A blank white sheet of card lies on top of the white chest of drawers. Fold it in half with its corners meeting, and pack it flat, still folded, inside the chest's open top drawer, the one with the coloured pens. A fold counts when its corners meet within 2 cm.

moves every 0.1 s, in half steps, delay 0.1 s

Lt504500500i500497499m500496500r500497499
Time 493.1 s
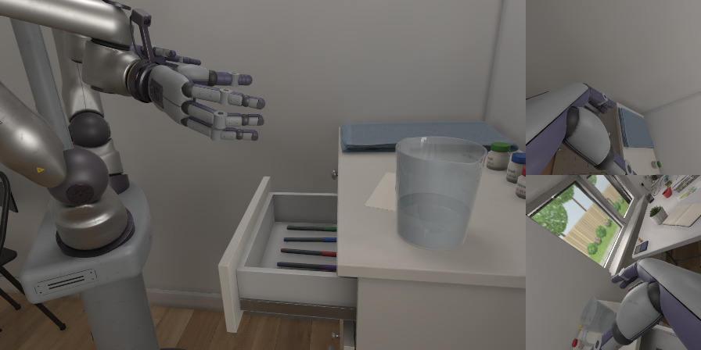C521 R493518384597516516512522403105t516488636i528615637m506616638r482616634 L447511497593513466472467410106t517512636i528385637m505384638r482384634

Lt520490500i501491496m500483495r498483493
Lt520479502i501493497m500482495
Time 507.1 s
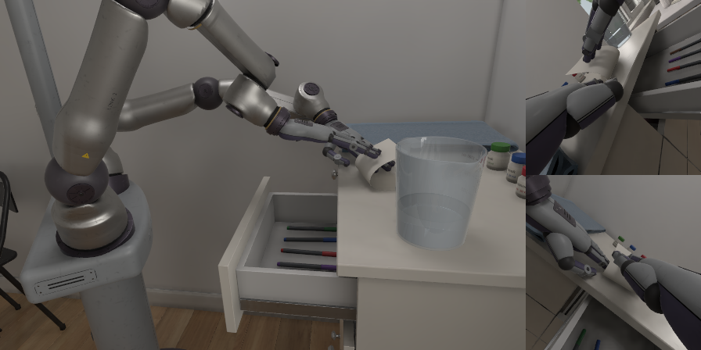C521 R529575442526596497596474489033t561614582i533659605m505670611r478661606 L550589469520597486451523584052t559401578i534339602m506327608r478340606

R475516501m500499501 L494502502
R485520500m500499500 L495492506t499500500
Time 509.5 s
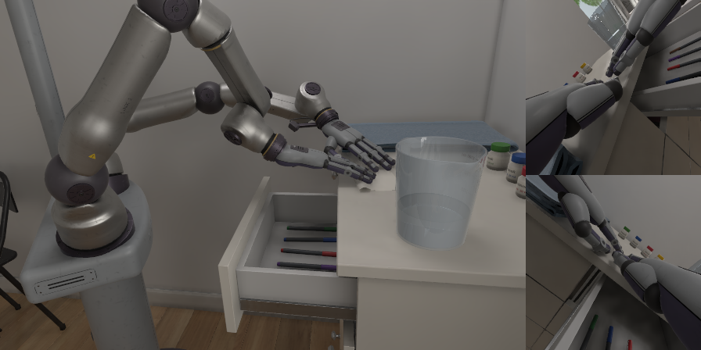C521 R528588441527596497595473488033t561614582i533658605m506670611r478660606 L552588470521597486453523585051t561401579i534339603m506328609r478340606

R476450476500500492500i500498503r500498502
R473452475499500490500i500499501m500501498r500501499
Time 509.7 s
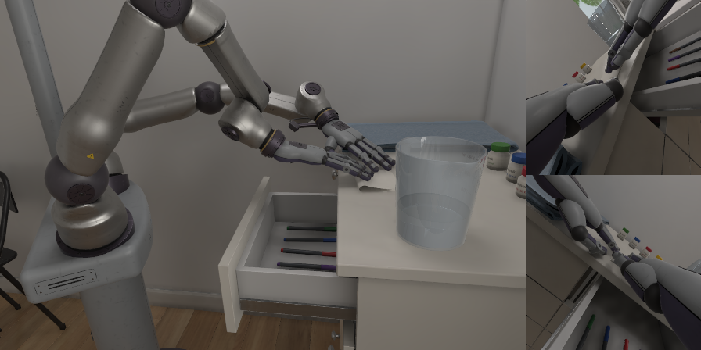C521 R526583439528596496595471488031t561614582i533657606m505667614r478659608 L552588470521597486453523585052t559402578i534339603m506328608r478340606

R477466480500500492500i500501500m500503497r500502498 Lt501500501
R488480487498500494500i500502498 Lt502499501
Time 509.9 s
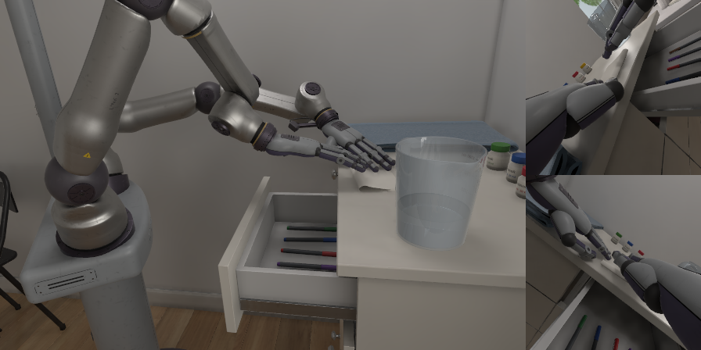C521 R523578437532595496594468489031t561614582i533656608m506668613r478659608 L552588470521597486453523585053t559402578i534339603m506328608r478340606

R494494495
R499500498i500501499r500501499 Lt499500500
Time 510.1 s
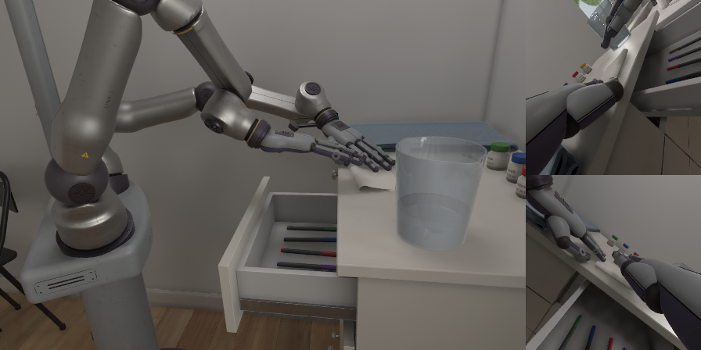C521 R522576436534594496593466489033t561614582i533658606m505670611r478660606 L552588470521597486453523585052t561402579i534339602m505328608r478340606

Ri500501499r500501498
Rr500500499
Rt505497502i500498503m500499501
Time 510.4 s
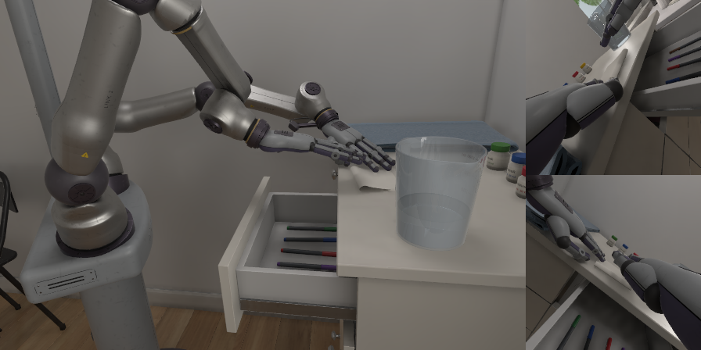C521 R522576436534594496593466489033t561614582i533659605m506670611r478661605 L552588470521597486453523585052t559402579i534339602m505328608r478340606

Rt522476514i498488513m500492508r500496504 Lt501500500
Rt522445535i497473524m500477519r502486514 Lt502500501
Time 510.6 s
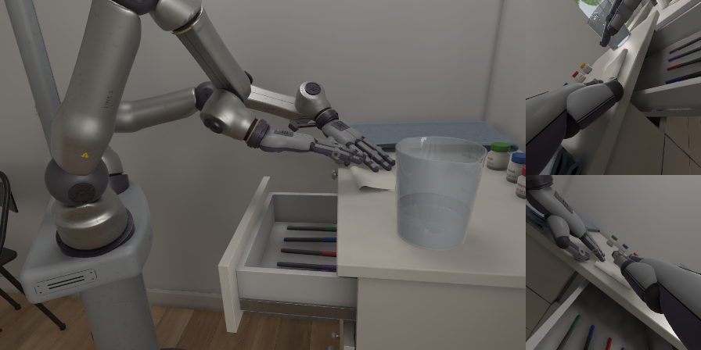C521 R522576436534594495593466489034t564612583i533658607m505669612r478660605 L552588470521597486453523585052t559402579i534339602m505328608r478340606

Rt496415548i496465525m500463522r503477519
Rt448401542i497474517m500456518r504464522 Lt499500500
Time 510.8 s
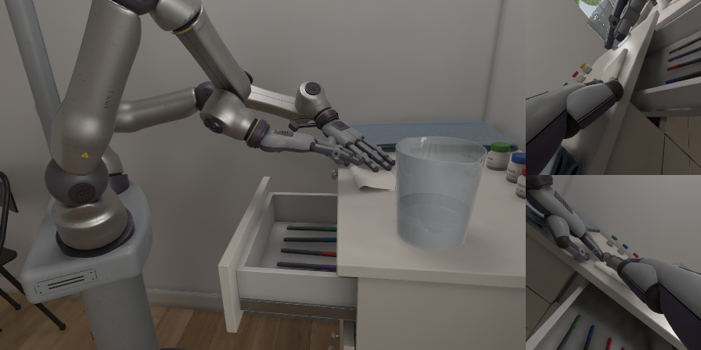C521 R522576436534594495593466489050t584581604i531641623m505655624r479652614 L552588470521597486453523585052t561402579i534339602m505328608r478340606

Rt436423522i498481509m500468509r503474514 Lt498500499
Rr502480508
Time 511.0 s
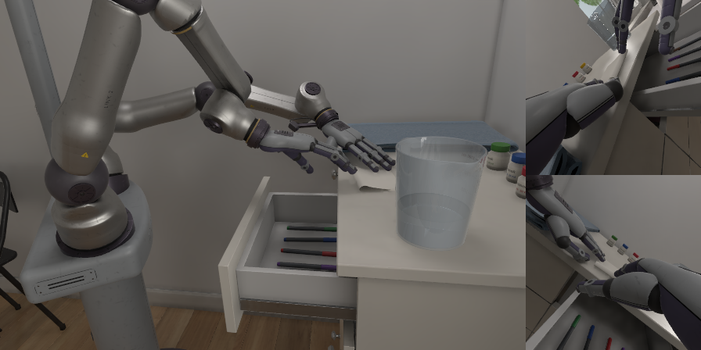C521 R522576436534594495593466489091t552517638i529623634m506626636r481630628 L552588470521597486453523585052t560402579i534339602m505328608r478340606

Rt479482496r501490503
Rt492494498i500498501m500498500 Lt501500500
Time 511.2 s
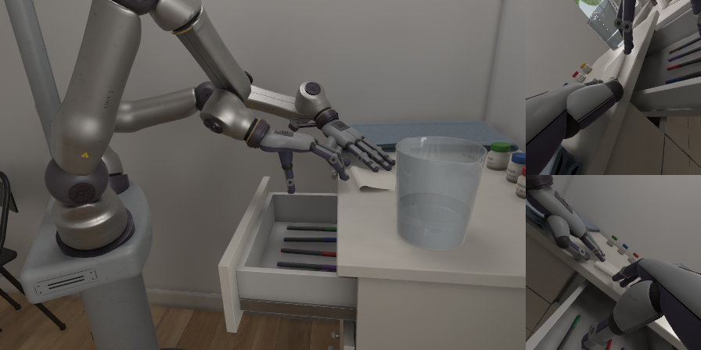C521 R522576436534594495593466489105t522492637i529616637m506617638r482620632 L552588470521597486453523585052t559402578i534339602m505328608r478340606

R506500498501500497500 Lt502500501
R511500495502498493500
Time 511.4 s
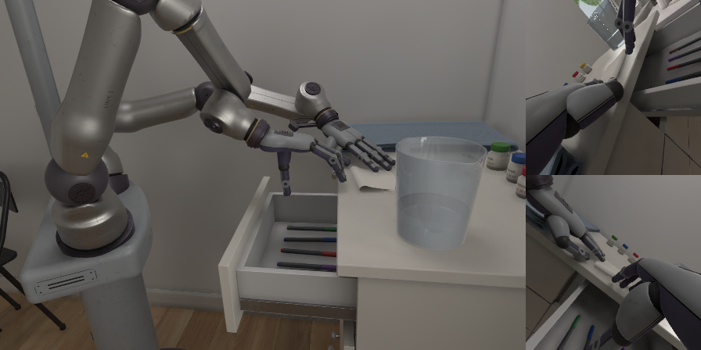C521 R522576436534594496593466489105t518488636i528615637m505616638r482616633 L551588470521597486453523585052t559402578i534339602m506328608r478340606

R522502491504496486500 Lt499500500
R534506487506496479500
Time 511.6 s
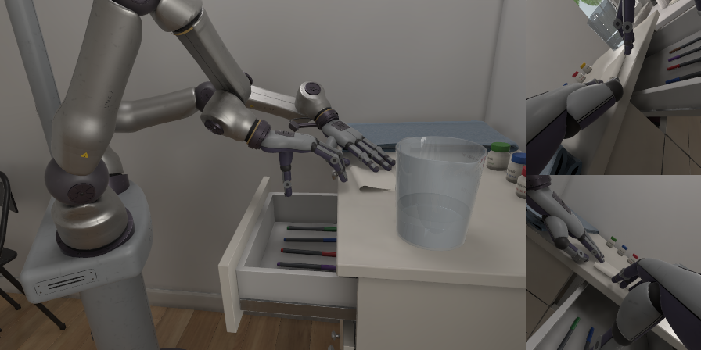C521 R524576435538593497592462489105t517488636i528615637m506616638r482616633 L551588470521597486453523585052t561402579i534339603m505328608r478340606

R536516487504496480500
R528526489503496484500
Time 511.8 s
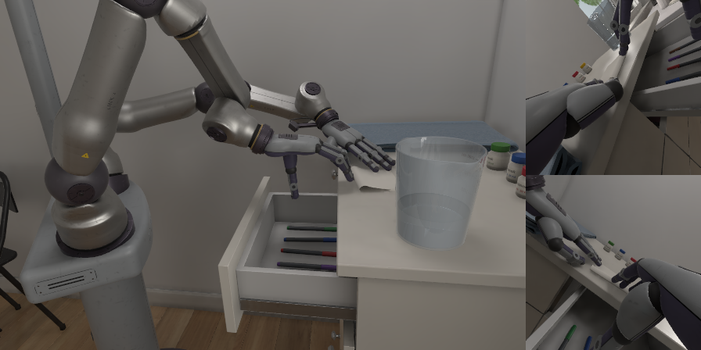C521 R529577433545589500589455490105t517488636i528615637m506616638r482616633 L552588470521597486453523585052t559402579i534339602m505328608r478340606

R517532495503498491500 Lt501500500
R506534500501500496500 L496508499t502500501
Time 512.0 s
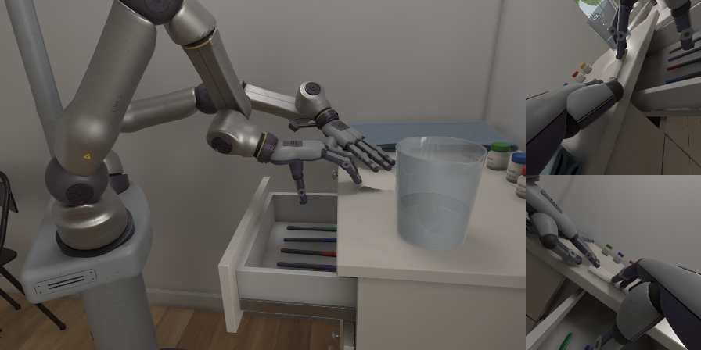C521 R531580432549587502587451491105t517488636i528615637m506615638r482616633 L552588470521597486452523585052t559402579i534339602m506328608r478340606

R503530501
R501526502 Lt499500500
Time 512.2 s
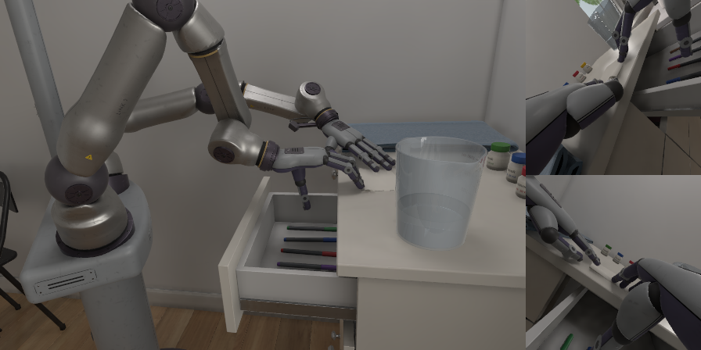C521 R532582432551586502585449490105t517488636i529616637m506617637r482616633 L552588470521597486452523585052t560402579i534339602m506328608r478340606

R500524500
Ri500496501m500496502r500499501 Lt499500499
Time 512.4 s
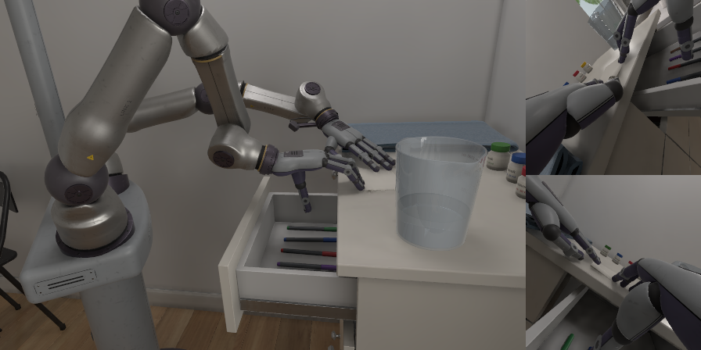C521 R532583432554584501584447490105t517488636i529618636m506619636r482617633 L552588470521597486452523585052t560402579i534339602m505328608r478340606

Rm500494503
Ri499494502 Lt501500500
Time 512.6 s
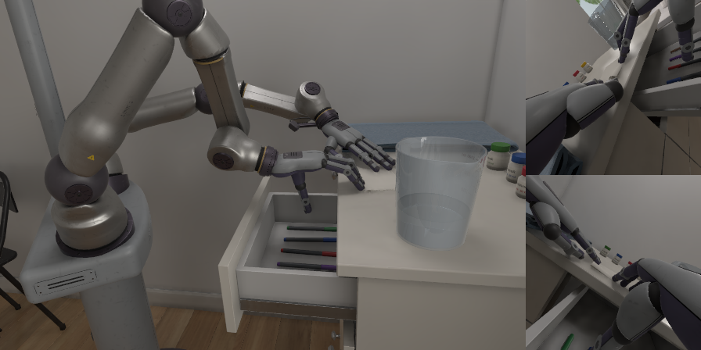C521 R532583432554584501584446490105t517488636i529619636m506620636r482617633 L552588470521597486452523584052t559402579i534339602m505328608r478340606

R501512502m500492503r500498501 Lt502500501
R501502502i499493503r500498501
